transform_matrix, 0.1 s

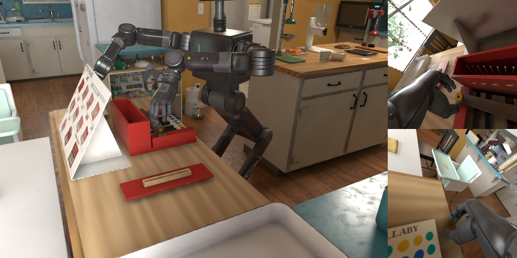R 589 -339 885, 0 0 -100, 54 -84 0, 19, tips 16 30 124, 21 64 126, 4 64 126, -10 40 66, -21 39 60. L 569 250 978, 1 3 -100, -91 -42 -2, 34, tips 15 -23 124, 23 -72 125, 6 -71 126, -10 -40 66, -22 -39 60. Base. Camera 1158 1079 1416, -61 -67 -42, -74 67 1
right matrix: 0.844 0.536 -0.001 0.589 0.536 -0.844 0.002 -0.339 0.000 -0.002 -1.000 0.885; gripper: 0.019; thumb: 0.016 0.030 0.124; index: 0.021 0.064 0.126; middle: 0.004 0.064 0.126; ring: -0.010 0.040 0.066; little: -0.021 0.039 0.060
left matrix: 0.418 -0.908 0.011 0.569 -0.908 -0.417 0.032 0.250 -0.024 -0.024 -0.999 0.978; gripper: 0.034; thumb: 0.015 -0.023 0.124; index: 0.023 -0.072 0.125; middle: 0.006 -0.071 0.126; ring: -0.010 -0.040 0.066; little: -0.022 -0.039 0.060
base: 0.000 0.000 0.000

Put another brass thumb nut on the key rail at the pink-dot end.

right gripper: 0.004; thumb: 0.016 0.038 0.121; index: 0.021 0.060 0.125; middle: 0.005 0.061 0.124; little: -0.022 0.039 0.060
left matrix: 0.418 -0.908 0.011 0.569 -0.908 -0.417 0.032 0.249 -0.024 -0.024 -0.999 0.978; thumb: 0.016 -0.023 0.125; little: -0.021 -0.039 0.060
